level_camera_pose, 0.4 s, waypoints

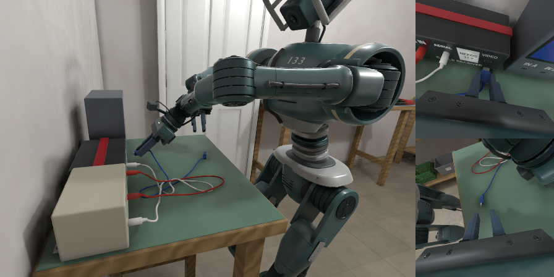R -20 253 820, 14 71 -69, -98 -1 -21, 24. L -202 294 681, -69 70 -20, -29 -1 96, 19. Base. Camera 1238, 2 33 94, 100 -5 0
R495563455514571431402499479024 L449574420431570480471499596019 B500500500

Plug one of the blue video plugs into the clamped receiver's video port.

L448573420432570478469499595000
